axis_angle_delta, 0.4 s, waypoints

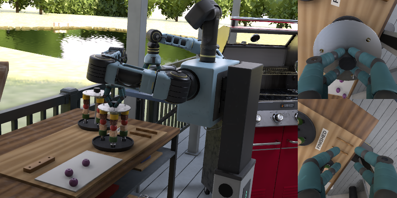R 438 -251 282, 0 0 -100, -82 -57 0, 27, tips 19 -22 131, 19 22 131, -19 22 131, -19 -22 131. L 453 53 210, 0 1 -100, -94 -33 -1, 5, tips 20 9 129, 19 -12 130, -19 -10 129, -19 10 130. Base. Camera -467 1403 639, 47 -85 -24, -87 -50 6

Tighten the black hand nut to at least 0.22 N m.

right position: -0.1 0.0 0.0; gripper: 2.7; thumb: 0.0 0.0 0.0; index: 0.0 0.0 0.0; middle: 0.0 0.0 0.0; ring: 0.0 0.0 0.0
left position: -0.1 0.0 0.3; rotation: -0.01 0.01 -1.00 35.5; gripper: 0.0; thumb: -0.2 -1.4 -0.7; index: 0.2 2.2 -1.2; middle: 0.2 2.3 -1.3; ring: 0.2 -2.3 -1.3
base: 0.0 0.0 0.0
